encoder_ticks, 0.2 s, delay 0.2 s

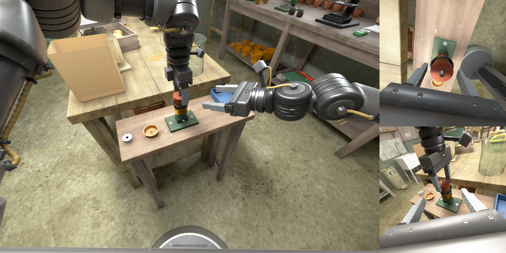R joints 80 51 -76 131 -27 -19 -85, 517 -71 193, 48 82 -31, 87 -50 0, 87. L joints 121 -4 -123 72 -66 40 100, 583 38 146, 0 0 -100, -91 -41 0, 71. Torso joints 603. Camera 128 0 495, 66 1 -76, 1 -100 0
2954,2625,1179,3534,1741,1834,1078,87,3424,2007,650,2871,1299,2502,3181,71,603

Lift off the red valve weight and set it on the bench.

2954,2625,1180,3534,1741,1834,1077,87,3424,2007,650,2871,1299,2502,3182,45,603
